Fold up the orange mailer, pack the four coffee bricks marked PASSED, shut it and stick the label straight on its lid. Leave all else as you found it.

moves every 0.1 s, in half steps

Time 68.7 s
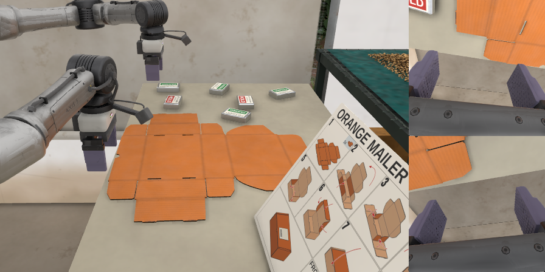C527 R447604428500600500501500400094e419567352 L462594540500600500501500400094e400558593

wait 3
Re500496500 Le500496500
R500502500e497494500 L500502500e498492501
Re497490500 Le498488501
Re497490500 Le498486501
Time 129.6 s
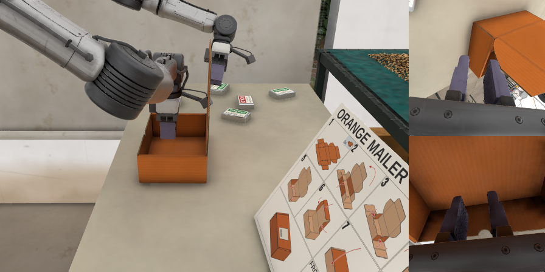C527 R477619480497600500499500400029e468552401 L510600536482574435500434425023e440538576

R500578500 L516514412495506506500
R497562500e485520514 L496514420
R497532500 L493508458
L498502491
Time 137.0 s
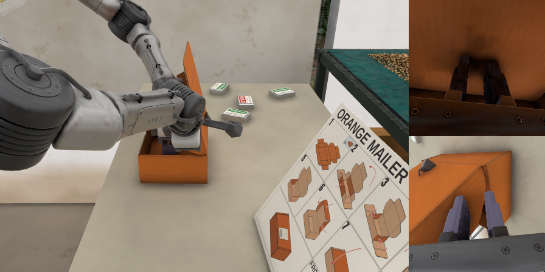C527 R493602445513574566500566425023e449542346 L477633480498600500499500400023e444556547

R471502560501518479500
R490502553501518479500
R499500544502512483500 L503528498500500503500
R504500512
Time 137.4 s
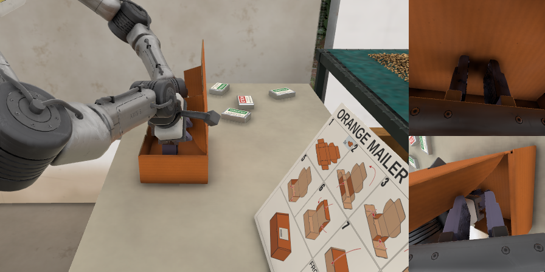C527 R489602455530571564499567426023e445552351 L477633480498600500499500400024e444556547

R509496475500500500500
R512494450500496503500 L502526499
R521494429495496504500 L502518499e501500492
R530492421492496506500 L502510499e504498495
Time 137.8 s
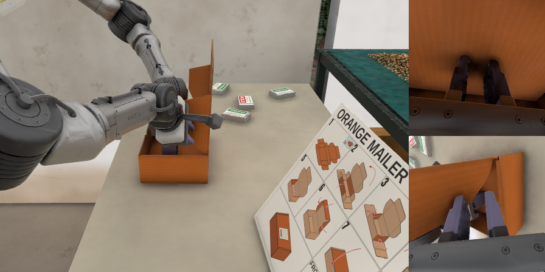C527 R490601449530571564500567426023e444547346 L477633480498600500499500400024e444556547

R537494426490494507500 L502508499
R534498436490492510500
R521500461
hold
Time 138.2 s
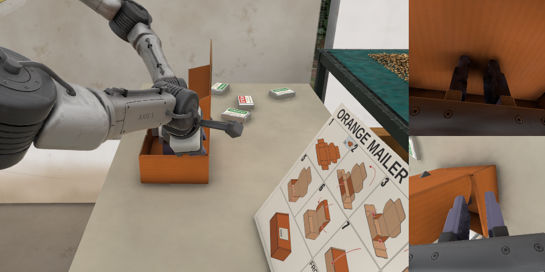C527 R497600435523577560500562421023e446538341 L478633480497600500499500400023e445555547

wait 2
R500500500
hold
R498502501
R500504503
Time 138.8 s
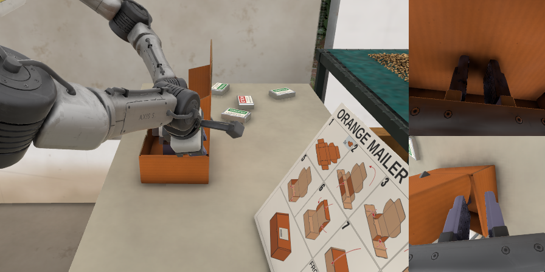C527 R497600435523577560499562421023e446538341 L478633480497600500499500400023e445555547

hold
hold
hold
L497460500500500500540
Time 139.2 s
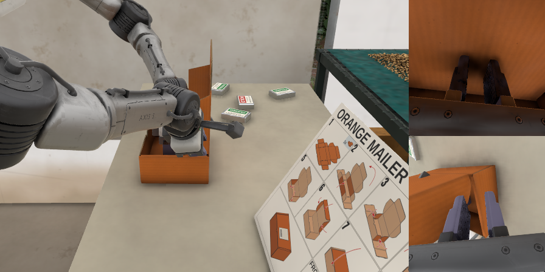C527 R497601435523577560499562421023e446538341 L478633480497600500499500400023e445555547

L494410502500500497540
L494378512499500496540e519446551
L489386531499500496540e511446560
L478424573500500497540e488454585
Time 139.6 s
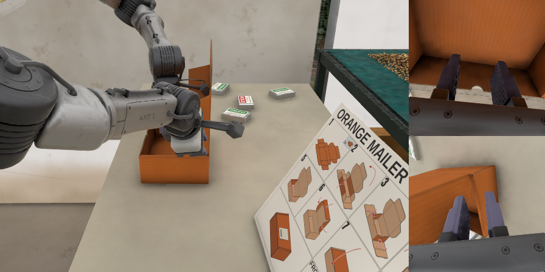C527 R497601435523577560500562421023e446538341 L476611484500600500499500400048e447547556

L466468612500500500540e459466607
L459492640501500502534
L460498642
L461500639
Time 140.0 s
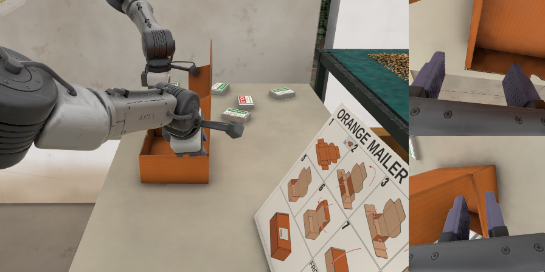C527 R497601435522577560500562421023e446538341 L468609511500600500499500400084e436540579

L462502638
L469502640e416454590
L479506643e419450578
L492508643e423454564
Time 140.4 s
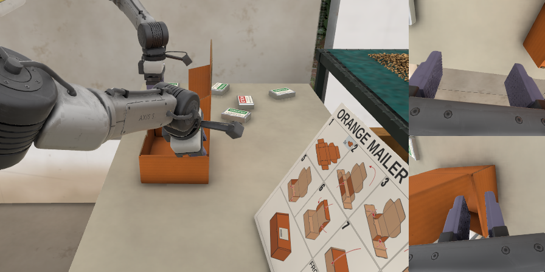C527 R497601435523577560499562421023e446538341 L462609540500600500499500400086e419532598

L500510644e429460552
L504510643500498500500e438464540
L507510644e444466533
L506510642e456472524
